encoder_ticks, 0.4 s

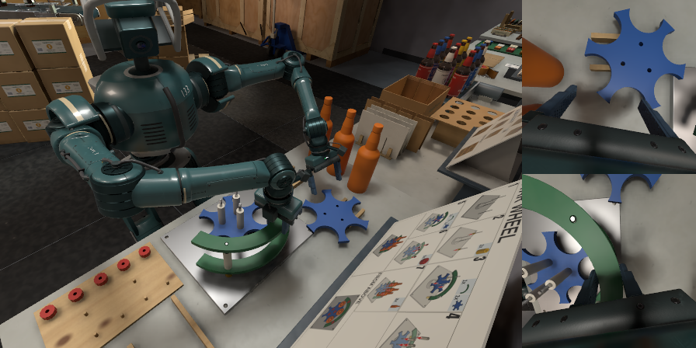R joints 98 9 -100 73 -75 78 -33, 509 24 143, -2 13 -99, 100 8 -1, 37. L joints 105 69 -124 110 -109 51 32, 490 341 63, 41 -4 -91, -26 -96 -7, 110. Torso joints 367. Base. Camera 765 -373 724, -48 59 -65, 76 65 3
3167,2152,909,2875,1197,2936,1672,37,3243,2836,642,3299,808,2623,2417,110,367,0,0,2048

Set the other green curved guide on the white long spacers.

3152,2154,904,2877,1187,2920,1671,1,3243,2836,642,3299,808,2623,2417,110,367,0,0,2048
